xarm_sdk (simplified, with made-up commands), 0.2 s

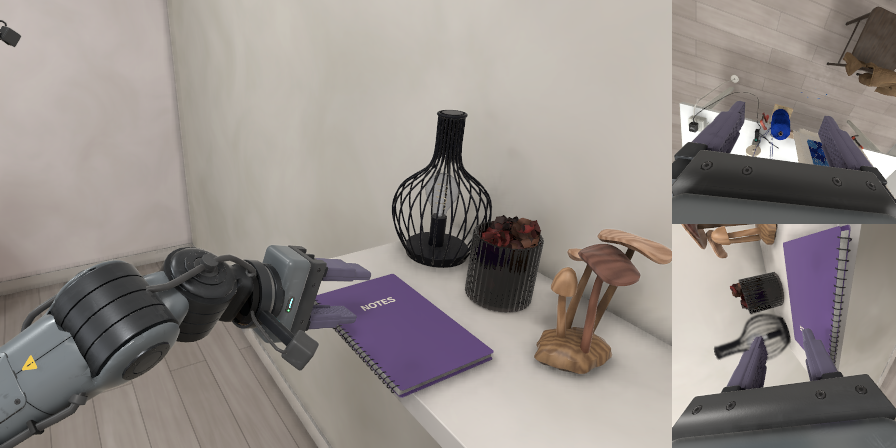R 418 -658 1226, 90 -28 -34, -33 11 -94, 47. L 318 35 1345, 1 -2 -100, -32 -95 2, 94. Base. Camera -28 -944 1561, 75 52 -42, 58 -82 2
right.set_servo_cartesian([418.3, -658.5, 1226.1, -110.2, 0.7, -107.3])
right.set_gripper_position(421)
left.set_servo_cartesian([317.9, 35.4, 1344.8, 179.0, -0.9, -18.4])
left.set_gripper_position(850)
base.move(0.0, 0.0, 0.0)

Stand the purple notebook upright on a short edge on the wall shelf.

right.set_servo_cartesian([378.5, -644.6, 1214.6, -102.9, 0.2, -105.7])
right.set_gripper_position(782)
left.set_servo_cartesian([317.9, 35.5, 1344.9, 179.0, -1.0, -18.4])
base.move(-0.1, 0.0, 0.0)
